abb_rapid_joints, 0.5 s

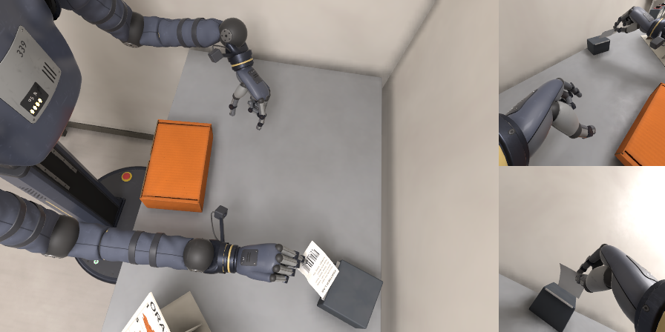R joints 6 -2 -3 86 0 7 -2, 656 -170 967, 88 4 -47, 47 3 88, 0, tips 15 42 123, 17 53 125, 7 44 64, -10 42 57, -22 41 52. L joints 4 27 -2 108 60 -74 -2, 469 193 929, -15 -45 -88, -93 37 -3, 47, tips 15 -4 124, 15 -89 126, 6 -44 74, -10 -40 66, -22 -39 59. Torso joints 800. Base. Camera 550 -310 1732, -5 41 -91, 98 18 2
T_ROB_R: MoveAbsJ [6.3,-1.8,-3.0,86.0,0.0,6.5,-1.5], vmax, fine, tool0;
T_ROB_R: g_MoveTo 0.0;
T_ROB_R: Set_thumb [15.1,41.9,123.3];
T_ROB_R: Set_index [16.8,53.4,124.7];
T_ROB_R: Set_middle [6.7,44.2,64.5];
T_ROB_R: Set_ring [-9.8,42.0,57.4];
T_ROB_R: Set_little [-21.9,41.1,52.1];
T_ROB_L: MoveAbsJ [4.0,26.6,-1.5,107.5,59.7,-73.9,-1.9], vmax, fine, tool0;
T_ROB_L: g_MoveTo 47.0;
T_ROB_L: Set_thumb [15.3,-4.5,124.3];
T_ROB_L: Set_index [14.8,-89.2,125.6];
T_ROB_L: Set_middle [6.0,-43.7,74.4];
T_ROB_L: Set_ring [-9.6,-40.1,65.6];
T_ROB_L: Set_little [-21.5,-39.4,59.1];
Set_torso [799.7];
Set_base [0.0,0.0,0.0];

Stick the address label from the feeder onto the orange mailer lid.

T_ROB_R: MoveAbsJ [5.6,-2.0,-3.1,88.3,-0.1,5.1,-1.6], vmax, fine, tool0;
T_ROB_R: g_MoveTo 0.4;
T_ROB_R: Set_thumb [16.0,45.5,122.1];
T_ROB_R: Set_index [17.4,49.1,123.1];
T_ROB_R: Set_middle [6.7,44.1,64.5];
T_ROB_R: Set_ring [-10.7,42.8,56.6];
T_ROB_R: Set_little [-21.6,41.1,52.2];
T_ROB_L: MoveAbsJ [4.0,26.6,-1.5,107.6,59.7,-73.9,-1.9], vmax, fine, tool0;
T_ROB_L: g_MoveTo 46.8;
T_ROB_L: Set_thumb [15.2,-4.6,124.3];
T_ROB_L: Set_index [14.9,-88.5,125.3];
T_ROB_L: Set_middle [6.0,-43.7,73.8];
T_ROB_L: Set_ring [-9.6,-40.1,65.3];
T_ROB_L: Set_little [-21.3,-39.4,59.0];
Set_base [0.1,0.0,0.0];
